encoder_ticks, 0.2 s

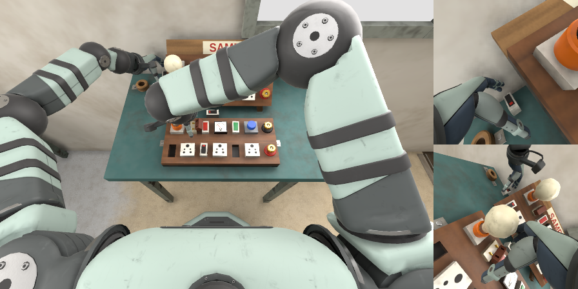R joints 123 -15 65 97 68 4 13, 448 85 80, -4 -12 -99, 99 10 -5, 61, tips 12 -10 103, 13 89 104, 5 37 63, -8 34 55. L joints 89 40 83 66 36 0 -55, 685 210 50, 7 -39 -92, -100 -1 -7, 81, tips 13 11 103, 18 -96 101, 3 -93 105, -8 -34 55. Torso joints 658. Base. Head 0 63. Camera 118 2 571, 45 0 -89, 0 -100 0
3443,1877,2789,3149,2817,2095,2191,61,12,-10,103,13,89,104,5,37,63,-8,34,55,3057,2500,2988,2799,2454,2045,1424,81,13,11,103,18,-96,101,3,-93,105,-8,-34,55,658,0,0,2048,2048,2765

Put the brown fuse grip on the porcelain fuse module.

3446,1916,2799,3185,2801,2116,2210,48,12,1,104,12,82,105,5,37,62,-8,34,55,3057,2500,2988,2800,2454,2046,1424,81,13,10,104,18,-96,101,3,-93,105,-8,-34,55,658,0,0,2048,2048,2765
